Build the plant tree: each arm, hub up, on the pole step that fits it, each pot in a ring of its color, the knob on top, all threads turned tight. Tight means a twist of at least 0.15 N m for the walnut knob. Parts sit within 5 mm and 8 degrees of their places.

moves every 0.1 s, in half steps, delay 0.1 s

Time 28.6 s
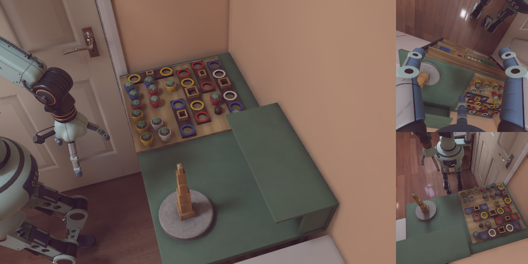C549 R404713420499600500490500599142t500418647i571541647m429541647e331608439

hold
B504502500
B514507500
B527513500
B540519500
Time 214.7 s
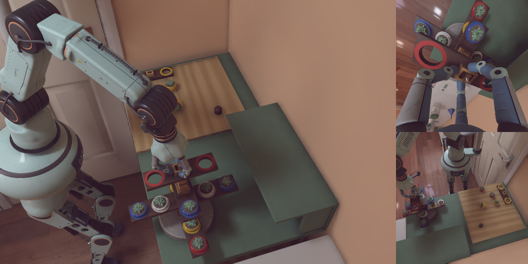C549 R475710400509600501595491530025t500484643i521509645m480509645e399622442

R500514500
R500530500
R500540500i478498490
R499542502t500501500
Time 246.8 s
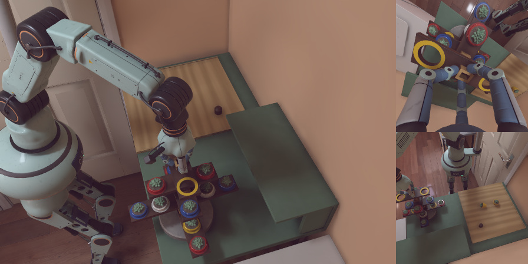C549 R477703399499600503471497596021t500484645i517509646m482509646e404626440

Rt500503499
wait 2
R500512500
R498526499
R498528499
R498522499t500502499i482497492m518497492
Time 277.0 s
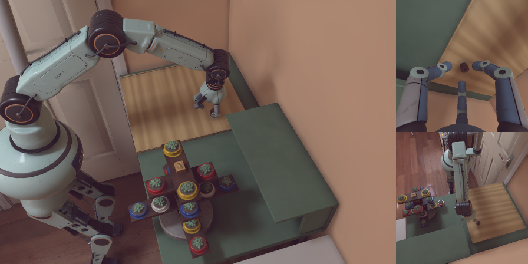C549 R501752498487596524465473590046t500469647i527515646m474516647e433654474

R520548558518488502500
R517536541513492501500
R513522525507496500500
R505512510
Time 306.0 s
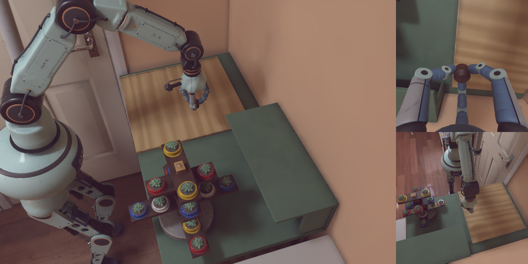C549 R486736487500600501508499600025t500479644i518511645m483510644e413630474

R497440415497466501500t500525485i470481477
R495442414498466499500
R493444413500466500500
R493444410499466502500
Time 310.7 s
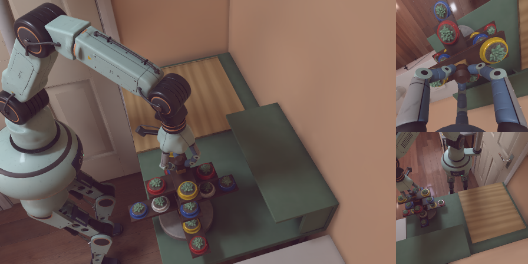C549 R477704400500600500572500570025t500480644i517511644m483510644e403624442

R499500502502608501500
R499500502502610501500
R499500502500608500500
R499500502500608500500
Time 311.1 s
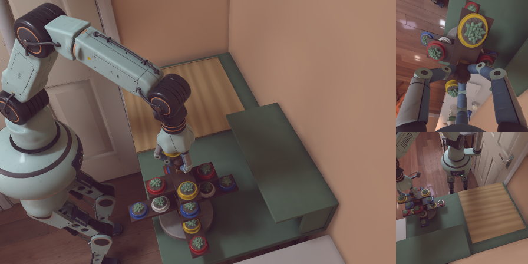C549 R477704400500600500599500486025t500480644i518511644m483510644e402624442

R501500503502608501500
R501500503502610501500
R501500503502610501500
R501500503501606498500
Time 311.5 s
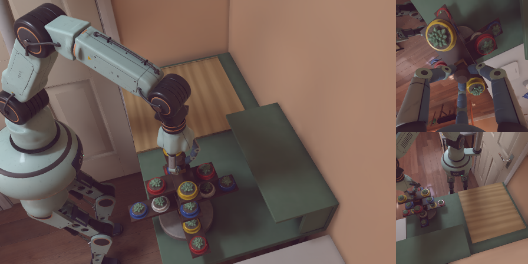C549 R477704400500600500565500424025t500480644i518511644m483510644e403624442

R501500503501610498500
R501500503502610501500
R502500501502610501500
R502500501500608500500
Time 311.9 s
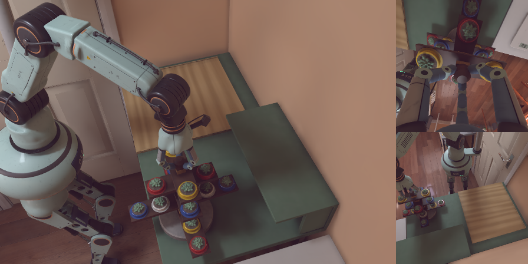C549 R477704401500600500490500400025t500480644i518511644m483511644e403624442

R502500501500608500500
R502500501502608501500
R502500501503608499500
R502500501501608498500
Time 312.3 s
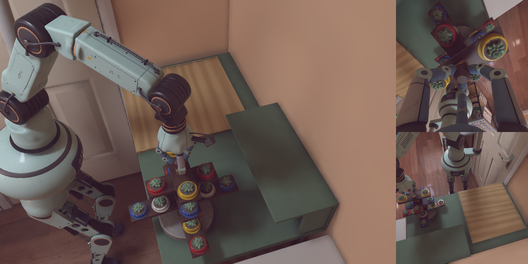C549 R477704401499600500421500439025t500480644i518511644m483510644e403624442

R502500501500608500500
R502500501500600500500t500520488i477484485m522486486
R502500501500564500500t500507497i491494496m508495496
R502500501500524500500t500499500i501500500m499500500
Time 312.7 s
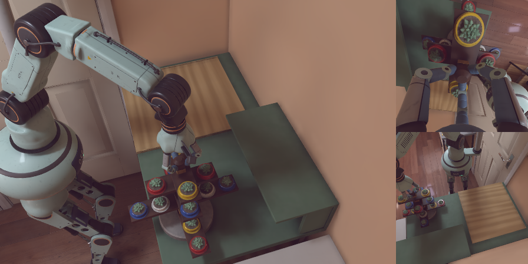C549 R477704401500600500401500514025t500480644i518511644m483511644e403624442

Rt500497500i502502500m497501500
Rt500497500m497501500
Ri501501500
Rt500500499
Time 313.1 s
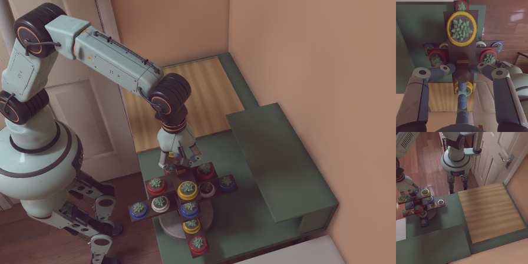C549 R477704401500600500403500524032t500476644i521513645m480512645e403624442

Rt500501500
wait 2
R498500499500454500500
R498500499500408500500
R498500499500390500500m499501500
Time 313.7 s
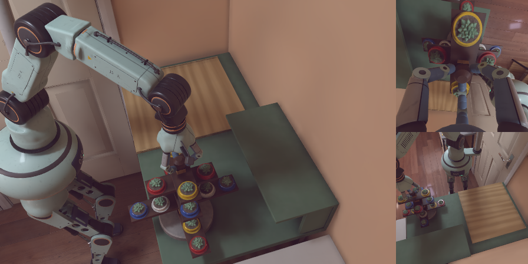C549 R477704401500600500400500501032t500477644i521513645m480512645e403624442

R500500500500390500500t500499500i501500500m498501500
R500500500498388499500
R500500500498388499500
R500500500500388500500t500497501i502501501m498501501
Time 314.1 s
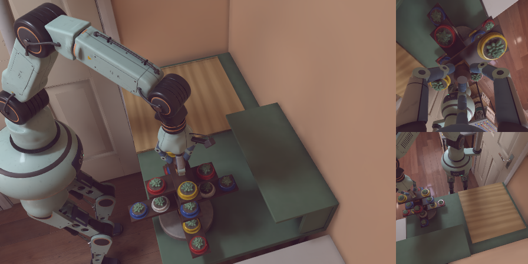C549 R477704401500600500440500420035t500476644i522513645m478513645e402624442

R500500500500390500500t500496502i503501501m497501501
R500500500500390500500t500496502
R500500500500390500500i502501501m498501501
R500500500498388499500
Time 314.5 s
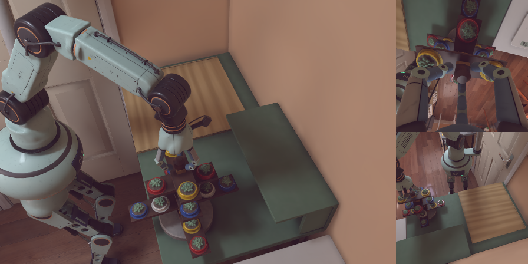C549 R477704401500600500519500402041t500472646i525514646m475514646e403624442

R500500500498390499500t500499500
R500500500500392500500
R500500500500390500500
R500500500500390500500
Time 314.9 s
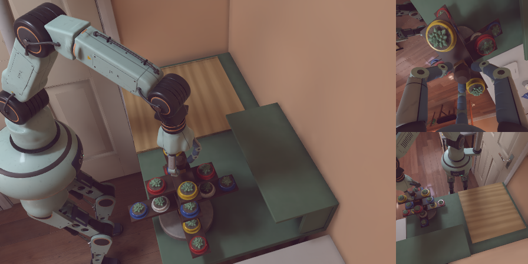C549 R477704401500600500579500439042t500471646i525514647m475515646e402624442

R500498500500388500500
R500500500498390499500
R500500500498390499500
R500500500498388499500
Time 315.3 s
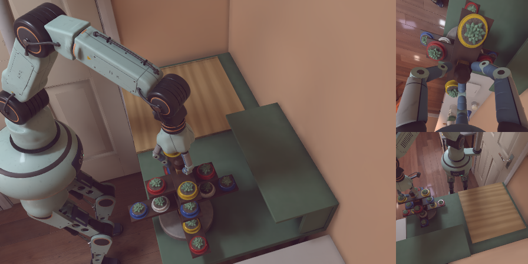C549 R477704401500600500596500528043t500471646i525514647m475515646e402624442

R500500500500388500500
R500500500499390502500
R500500500498392499500
R500500500498390499500
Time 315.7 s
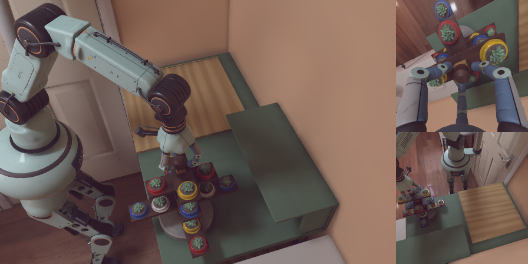C549 R477704401500600500553500585043t500471646i525514647m475515646e403624442

R500500500498390499500
R500500500498388499500
R500500500500390500500i499500500
R500498500500390500500t500504499i494497498m505497498
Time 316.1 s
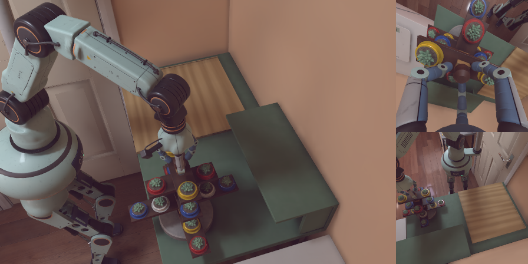C549 R477704401500600500472500596043t500471646i525514647m475515646e402624442

R500500500498400499500t500500501i499500500m501500500
R500500500498438499500t500505499i494496498m506496498
R500500500500476500500t500499500i501500500m499500500
R500500500t500499500i502501501m499500501
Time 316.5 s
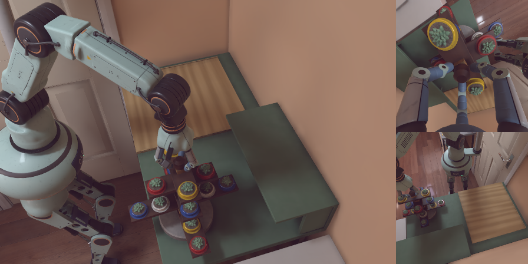C549 R477703401500600500424500564034t500474646i521512645m478513645e402624442

Rt500503500i498499501m501499501
Rt500504501i497499501
Rt500504500i496498500m504498500
Rt500504500i496498500m504498500
